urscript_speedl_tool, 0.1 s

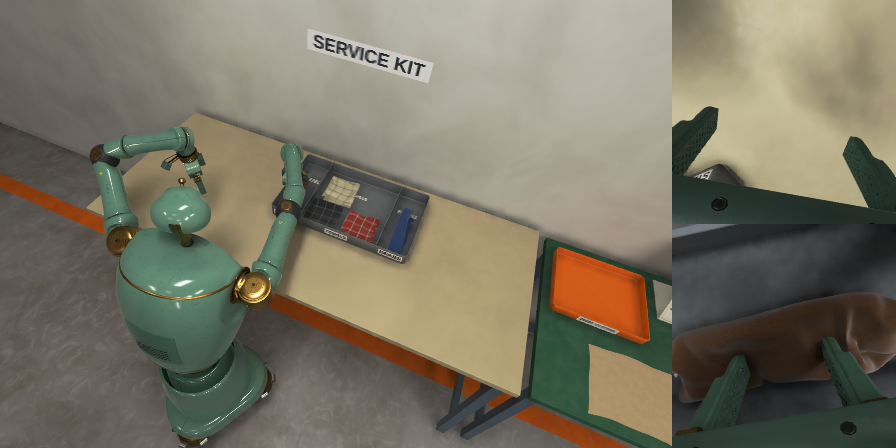R -106 1253 1176, 1 100 -1, -35 0 -94, 64. L -453 1083 1045, 8 100 5, -43 -1 90, 110. Base. Camera 1287, 5 78 62, 100 -7 0

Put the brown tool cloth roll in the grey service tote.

speedl(in_tool([0.002, 0.001, 0.009, 0.00, 0.00, 0.00]), a=5) # right
rq_move(107) # right
speedl(in_tool([0.000, 0.000, 0.000, 0.00, 0.00, 0.00]), a=5) # left
rq_move(0) # left
set_base([0.000, 0.000, 0.00])
